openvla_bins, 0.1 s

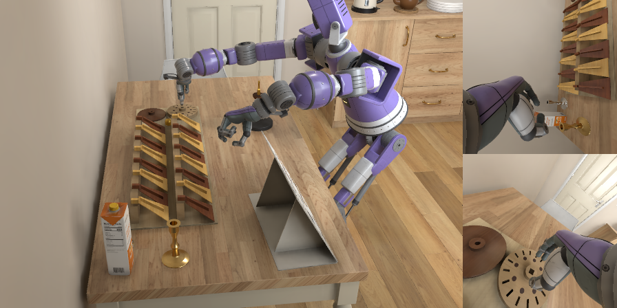R -234 -255 2560, 0 87 50, -12 -50 86, 45, tips 15 17 124, 24 77 125, 6 77 125, -10 40 66. L -11 -28 1669, -39 92 -4, 85 34 -41, 9, tips 17 -29 107, 18 -64 107, 6 -43 75, -10 -40 66. Base. Camera 1147, 1 -86 -50

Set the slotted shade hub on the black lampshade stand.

129 133 131 128 128 128 121 128 128 128 128 128 128 128 128 128 128 128 128 128 128 128 128 128 128 27 128 128 128 128 128 128 128 128 128 128 128 128 128 128 128
